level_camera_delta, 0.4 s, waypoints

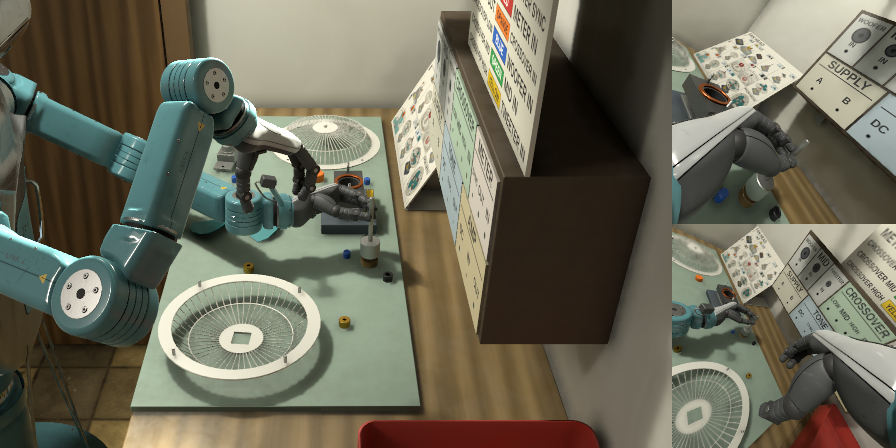R -83 576 958, 0 100 0, 86 0 51, 67, tips 15 6 124, 24 88 125, 6 88 125. L 62 750 1191, 87 7 -49, -49 0 -87, 3, tips 15 -39 124, 24 -57 125, 7 -57 125. Base. Camera 1671, 0 54 84, 100 -1 0

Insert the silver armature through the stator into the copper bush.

R500500500500500500499t500500500i500501500m500500500 L498402511500500500497t501488496i499506498m499505497 B500500500
